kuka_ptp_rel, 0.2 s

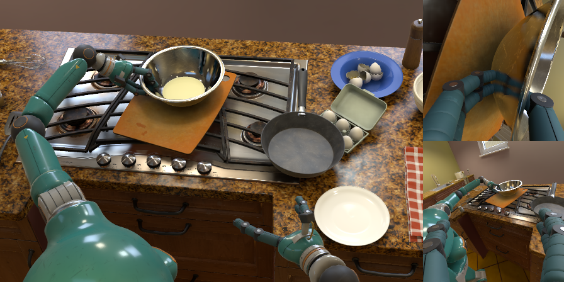R joints 63 54 31 123 -59 87 -78, 347 -177 346, 16 96 -23, 96 -21 -19, 126, tips 0 -75 146, 12 74 147, -12 74 147. L joints 20 85 14 67 -56 70 -60, 528 575 83, 64 -47 -61, 49 -35 80, 0, tips 0 12 144, 12 -3 144, -12 -4 145. Torso joints 428. Camera -196 -756 1438, 39 56 -73, 78 -62 -6

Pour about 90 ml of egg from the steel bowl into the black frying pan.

R: PTP_REL {A1 -0.05, A2 0.00, A3 0.10, A4 0.02, A5 0.06, A6 0.03, A7 0.00}
L: PTP_REL {A1 -0.17, A2 0.44, A3 0.34, A4 0.14, A5 0.20, A6 0.17, A7 0.36}
